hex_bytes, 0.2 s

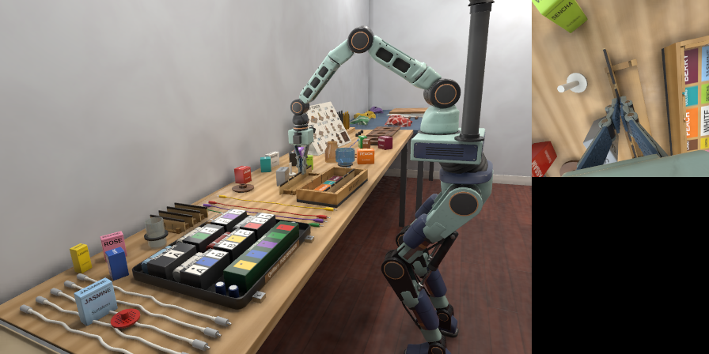R 132 425 1549, -1 100 1, 87 1 -49, 3. Base. Camera 1235, -2 28 96, 100 7 0

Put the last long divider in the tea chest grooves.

8007FD748800800800FFF800800800
